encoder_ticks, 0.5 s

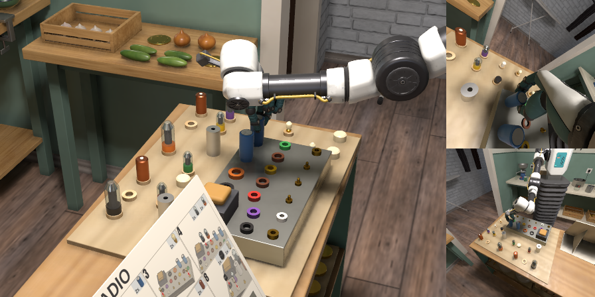R joints 49 9 35 -27 -102 117, 522 -419 118, 0 0 -100, -59 -81 0, 20, tips 4 29 122, 24 63 125, 8 65 125, -10 43 56, -22 42 51. Torso joints 458. Base. Camera 636 896 882, -2 -84 -53, -100 3 0
2606,2146,2451,1738,882,3376,20,4,29,122,24,63,125,8,65,125,-10,43,56,-22,42,51,458,0,0,2048

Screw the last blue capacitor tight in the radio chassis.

2614,2146,2443,1741,879,3380,29,5,22,122,25,70,125,9,71,125,-11,43,56,-22,42,51,458,0,0,2048
